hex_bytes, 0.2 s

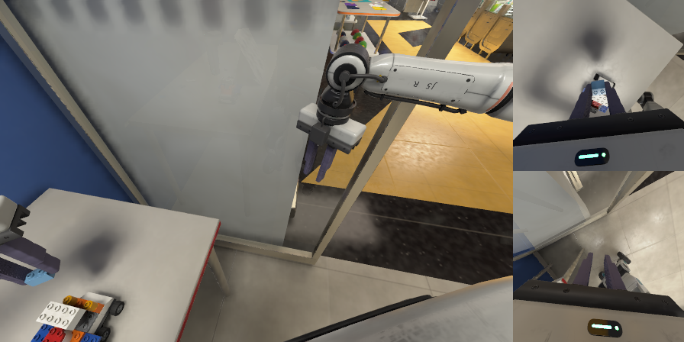R 152 386 354, -1 100 0, 70 0 -71, 28. L -394 385 114, 0 100 0, 89 0 45, 31. Base. Head -15 47. Camera 564, 0 73 68, 100 0 0

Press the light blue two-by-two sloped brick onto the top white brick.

800800800800800800C8D800800800800800800FFF800800929800800
